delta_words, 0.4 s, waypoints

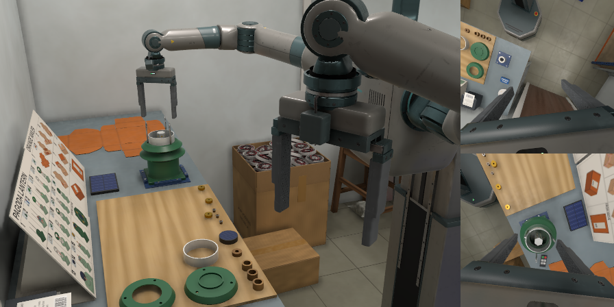R -267 508 1641, 0 100 0, -98 0 21, 104. L 122 331 577, 0 100 0, 75 0 -66, 128. Base. Camera 770, -1 38 93, 100 2 0

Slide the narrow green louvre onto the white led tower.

R right 12 down 22 near 166 tipaway 0 L right 0 tipaway 0 B500500500
